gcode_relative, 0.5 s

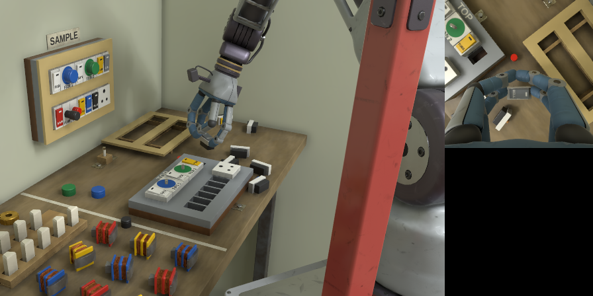R 909 -1 833, -2 39 -92, 100 7 1, 0, tips 18 -8 140, 18 2 137, -18 27 146, -18 -27 146. Base. Camera -35 469 1265, 80 -45 -40, -47 -88 5

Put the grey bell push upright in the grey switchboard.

G91 G1 X-83.7 Y52.3 Z25.0 A-0.2 B0.3 C32.6 S33.5
M100 (thumb) 0.0 -24.5 11.6
M100 (index) 0.0 33.6 16.8
M100 (middle) 0.0 33.1 17.6
M100 (ring) 0.0 -33.0 18.5
